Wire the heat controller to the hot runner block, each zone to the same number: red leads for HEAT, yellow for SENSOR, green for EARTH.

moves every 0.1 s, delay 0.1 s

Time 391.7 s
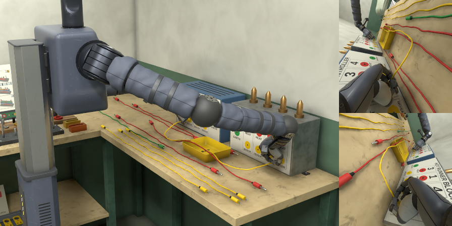C516 R595656625536590524442502582000t521540605i519554609m506544568r490542560l479541554e527588564 L517658750539589522456497590000t519448596i520451609m506455564r490457557l479458551e416612738

Rt496490503i499510500m500501503r500498504l501498503 Lt498523511l500502504
Rt497493501i499507501m500500502l500499503 Lt499517507m500500502l500501503
Rt500498499i500502500r500500502l500500501 Lt500504501m500500502r500500502l500501504
Rt500501499i500499500 Lm500500502r500500502l500500504
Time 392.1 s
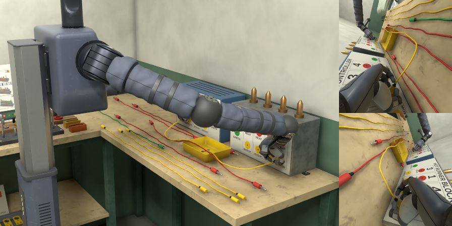C516 R595655625536590525442501582009t517530608i518564608m506544572r490540564l479539559e527588564 L518656747540589521456498590009t517471607i518437608m506456571r490459562l479461557e417611738

Rm500500501 Lt500497499m500500502r500500502l500500505
Rr500501501 Lm500500502r500500502
R499499499m500500501 L500499499
R498497499 L499497499500499501500r500501501
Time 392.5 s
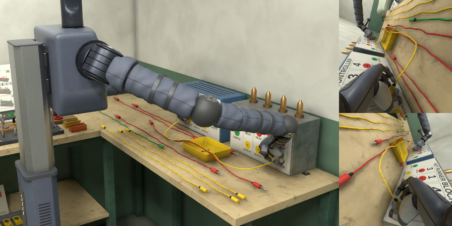C516 R595655625536590525442501582008t517531607i518563608m506544574r490540566l479539560e527588564 L518656748540589521456498590008t517469606i518436608m506457573r490459565l479461562e417611738

R494494500499502498500 L494493500501497500500
R486490503499505494500 L488487501501494498500
R477488505500507491500 L479485504502490496500l501500499
R469488507500510489500 L471486507503486495500
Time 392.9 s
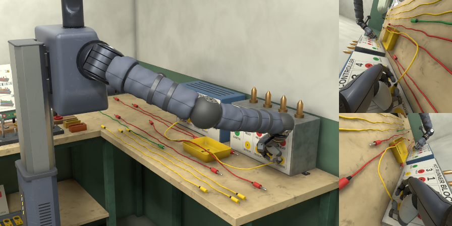C516 R593653626541589522445504583007t517531607i518563608m506544574r490540566l479539560e525587556 L516653748539589524452497588008t517469606i518436608m506457574r490460567l479461563e412612739

R466490508500513488500 L468489509502484495500l500500498
R469493508502513491500 L471494511501485496500l500500498
R475496506503512494500 L474498512501486497500
R478499504503512495500 L476500511501486498500
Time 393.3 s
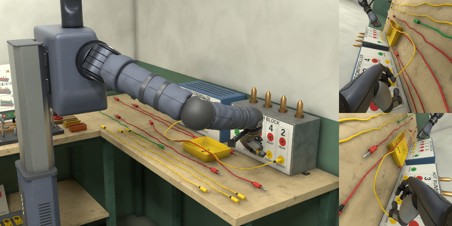C516 R579648628559580513464511593007t517531607i518563608m506544574r490540566l479539560e519581538 L502648753538585537432499573008t517469606i518436608m506457574r490460566l479461560e390612740

R478500503503512495500 L475500511501486498500
R476501502504514497500e485516488 L471501513501484498500
R475501499505517498500e480525489 L468502515501483498500
R475502497506519498500e477528490 L466503517500481498500
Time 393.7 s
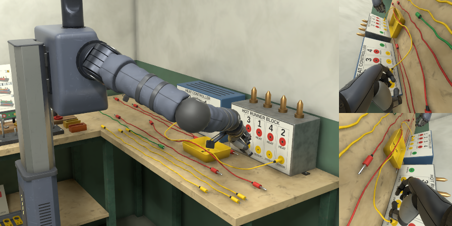C516 R569649629565576505483508598007t517531607i518563608m506544574r490540566l479539560e513586533 L490649758531583546417501556008t517469606i518436608m506457574r490460566l479461560e377611738

R472503497507523497500 L459504521500478497500e465506478
R467505497508526497500 L453505524501474497500
R465504496509528497500e465544503 L450506525501472497500
R466504496508529498500 L451506526500471497500
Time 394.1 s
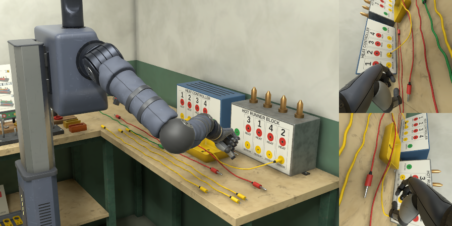C516 R558650627566575493512498599008t517531607i518563608m506544574r490540566l479539560e504597531 L474650766520582553405504530008t517469606i518436608m506457574r490460566l479461560e365613730

R470506499507529500500 L454507528499471499500
R476507505505528502500 L459507528498472501500
R483508512503528506500 L465509529497472502500
R488509517501527510500 L470510529496473503500e519521481
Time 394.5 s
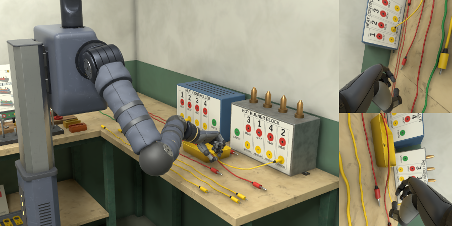C516 R545652626559576475552488585008t517531607i518563608m506544574r490540566l479539560e490616538 L453652778499583556401507488008t517469606i518436608m506457574r490460566l479461560e359620715

R493509518500523511500 L475509526496475503500e522518488
R496508516500519510500 L480508522496479502500e520512495
R497505512500514507500 L486505516497485502500
R498503508500509505500 L491503509498490502500
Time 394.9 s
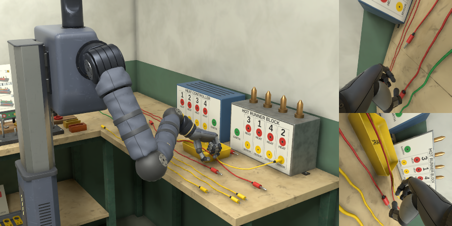C516 R540656632535584459579496561008t517531607i518563608m506544574r490540566l479539560e487628559 L440656789478585547412502453008t517469606i518436608m506457574r490460566l479461560e366626710

L496501504
R500500501500501501500
hold
R500500500
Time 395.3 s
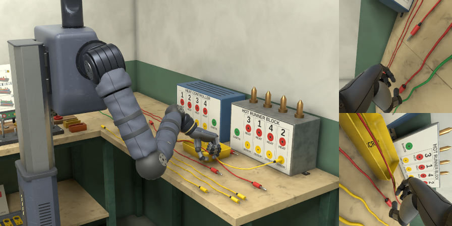C516 R539657634528586456584500554008t517531607i518563608m506544574r490540566l479539560e487630565 L437657791472586543416500445008t517469606i518436608m506457574r490460566l479461560e369627710

L500501500
R500504500 L500504500
R500508499 L500507500
R500512499500501500500 L500511501501500500500
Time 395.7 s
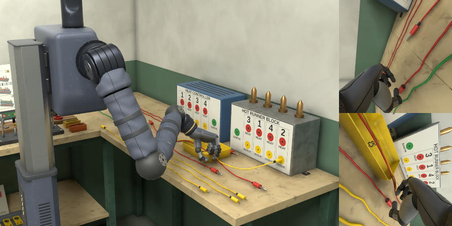C516 R539658634528586456584500554008t517531607i518563608m506544574r490540566l479539560e487630565 L437658791472586543416500446008t517469606i518436608m506457574r490460566l479461560e369627710

R500515499 L501515501
R499516500501500499500 L501516500
R499515499 L501514500
R500510499 L500510500
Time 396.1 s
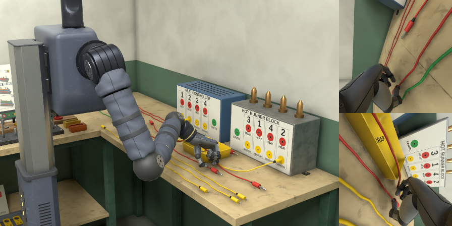C516 R539664633528586457585499553008t517531607i518563608m506544574r490540566l479539560e485631564 L438664792472585544416500446008t517469606i518436608m506457574r490460566l479461560e369628708

R501505500 L500505500
R500502500 L500502500
R500501500
hold
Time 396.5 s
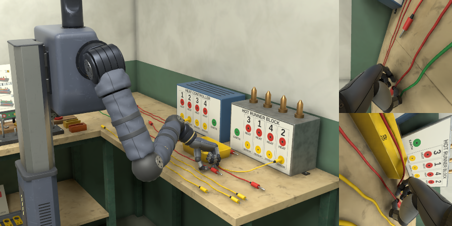C516 R539666633528586457585499553008t517531607i518563608m506544574r490540566l479539560e484631564 L438666792472585544416501446008t517469606i518436608m506457574r490460566l479461560e370629707

hold
hold
hold
hold
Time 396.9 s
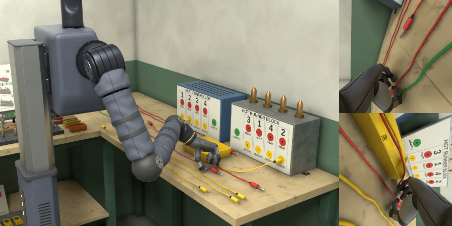C516 R539666633528586457585499553008t517531607i518563608m506544574r490540566l479539560e484631564 L438666792472585544416501446008t517469606i518436608m506457574r490460566l479461560e370629707

hold
hold
hold
hold
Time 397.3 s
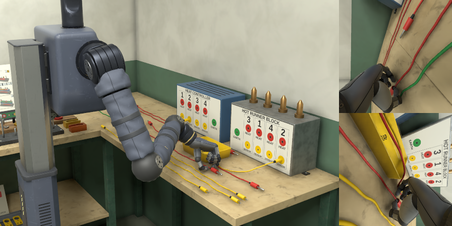C516 R539666633528586457585499553008t517531607i518563608m506544574r490540566l479539560e484631564 L438666792472585544416501446008t517469606i518436608m506457574r490460566l479461560e370629707

hold
hold
hold
hold
